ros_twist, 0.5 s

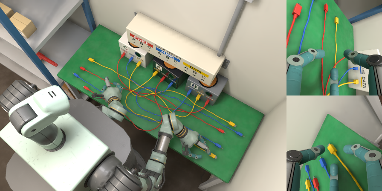R 410 -353 36, 9 -82 -56, -6 56 -83, 44, tips 0 -30 147, 26 15 147, -26 15 146. L 384 230 72, 48 73 -48, 20 44 87, 44, tips 0 30 147, 26 -15 147, -26 -15 147. Base. Camera 60 -323 1372, 27 26 -93, 63 -77 -3

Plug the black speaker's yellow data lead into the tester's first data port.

right_twist: {linear: {x: 0.000, y: -0.001, z: 0.000}, angular: {x: 0.00, y: 0.00, z: 0.00}}
right_gripper: {position: 0.044}
right_thumb: {thumb_x: 0.000, thumb_y: 0.000, thumb_z: 0.000}
right_index: {index_x: 0.000, index_y: 0.000, index_z: 0.000}
right_middle: {middle_x: 0.000, middle_y: 0.000, middle_z: 0.000}
left_twist: {linear: {x: -0.101, y: 0.088, z: -0.026}, angular: {x: -0.11, y: 0.10, z: 0.69}}
left_gripper: {position: 0.044}
left_thumb: {thumb_x: 0.000, thumb_y: 0.000, thumb_z: 0.000}
left_index: {index_x: 0.000, index_y: 0.000, index_z: 0.000}
left_middle: {middle_x: 0.000, middle_y: 0.000, middle_z: 0.000}
cmd_vel: {linear: {x: 0.000, y: 0.000}, angular: {z: 0.000}}
